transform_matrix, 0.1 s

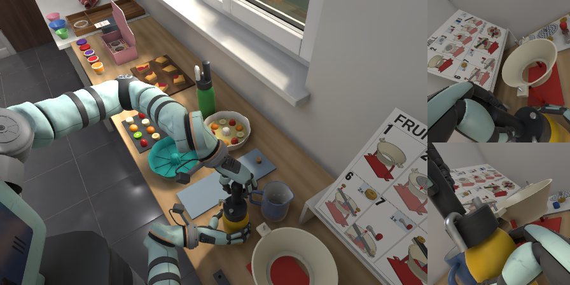R 485 127 896, 79 57 -25, 58 -81 0, 60, tips 13 4 104, 17 76 105, 3 77 105. L 490 133 1022, -1 1 -100, -90 45 1, 21, tips 13 -22 104, 18 -54 105, 3 -55 105. Base. Camera 407 -189 1594, 8 65 -76, 98 -21 -7
right matrix: 0.198 0.584 0.788 0.485 0.145 -0.812 0.565 0.127 0.970 0.003 -0.245 0.896; gripper: 0.060; thumb: 0.013 0.004 0.104; index: 0.017 0.076 0.105; middle: 0.003 0.077 0.105
left matrix: -0.446 -0.895 -0.010 0.490 -0.895 0.446 0.007 0.133 -0.002 0.012 -1.000 1.022; gripper: 0.021; thumb: 0.013 -0.022 0.104; index: 0.018 -0.054 0.105; middle: 0.003 -0.055 0.105
base: 0.000 0.000 0.000

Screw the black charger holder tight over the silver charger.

right matrix: 0.200 0.583 0.787 0.486 0.142 -0.812 0.566 0.126 0.969 -0.001 -0.245 0.896; gripper: 0.045; thumb: 0.017 0.045 0.094; index: 0.017 0.047 0.101; middle: 0.003 0.063 0.103
left matrix: -0.798 -0.602 -0.003 0.491 -0.602 0.798 0.002 0.133 0.001 0.003 -1.000 1.022; gripper: 0.006; thumb: 0.013 -0.034 0.101; index: 0.018 -0.046 0.102; middle: 0.004 -0.051 0.103
